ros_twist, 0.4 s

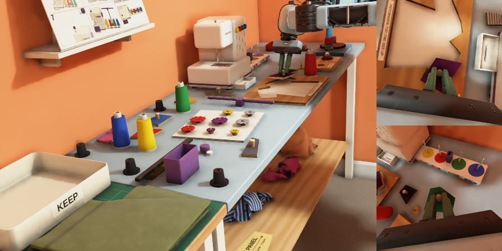R 584 -303 124, 52 35 -77, 56 -83 0, 14. L 540 26 54, 8 40 -91, 98 -18 1, 14. Base. Camera 121 1890 551, 40 -85 -35, -92 -39 -10

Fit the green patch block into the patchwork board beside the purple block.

right_twist: {linear: {x: 0.000, y: 0.000, z: 0.000}, angular: {x: 0.00, y: 0.00, z: 0.00}}
right_gripper: {position: 0.000}
left_twist: {linear: {x: -0.013, y: 0.005, z: -0.010}, angular: {x: 0.00, y: 0.00, z: 0.00}}
left_gripper: {position: 0.000}
cmd_vel: {linear: {x: 0.000, y: 0.000}, angular: {z: 0.000}}
